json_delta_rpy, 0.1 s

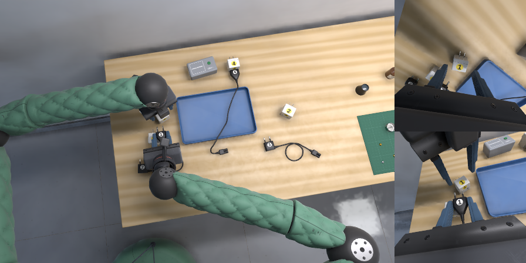R 667 194 63, 62 46 -64, 60 -80 1, 33. L 739 232 73, 0 0 -100, 86 -52 0, 58. Camera 544 4 1042, 19 9 -98, 44 -90 0

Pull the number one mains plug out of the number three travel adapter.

{"right": {"position": {"x": 0.0, "y": 0.1, "z": 0.0}, "grip": 0.18}, "left": {"position": {"x": -0.1, "y": 0.3, "z": -2.7}}}
